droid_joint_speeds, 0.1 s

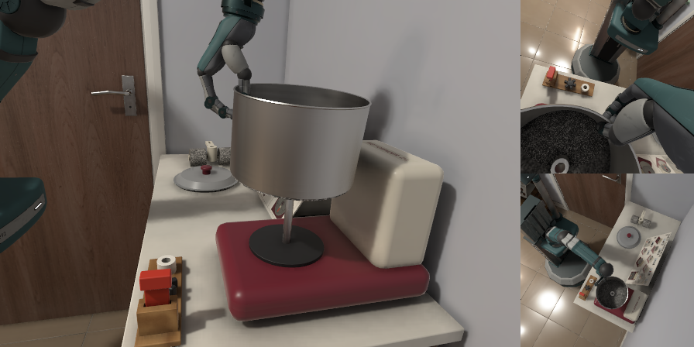R joints 10 34 47 110 -165, 599 -115 1074, 39 -22 -90, -83 35 -44, 1, tips 16 43 121, 17 59 121, 6 60 118. Torso joints 477. Base. Camera 556 -629 1149, 15 93 -33, 99 -14 4

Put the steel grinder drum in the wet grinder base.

[0.01, -0.03, 0.25, -0.22, -0.01, 1.00, 0.000, 0.000, 0.000, 0.000, 0.000, 0.000, 0.000, 0.000, 0.000, 0.000, 0.000, 0.000, 0.00]
